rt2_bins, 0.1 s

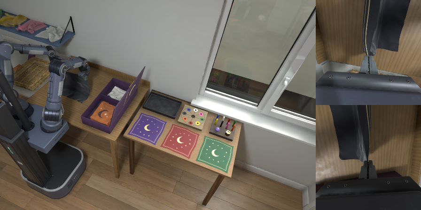R 532 -135 207, 18 14 -97, 98 1 18, 2. L 527 133 205, 18 1 -98, -98 -2 -18, 2. Base. Camera -639 -1207 1564, 64 21 -74, 39 -92 7

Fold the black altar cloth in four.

0 131 127 126 128 128 128 255 131 128 127 127 130 128 255 128 128 128
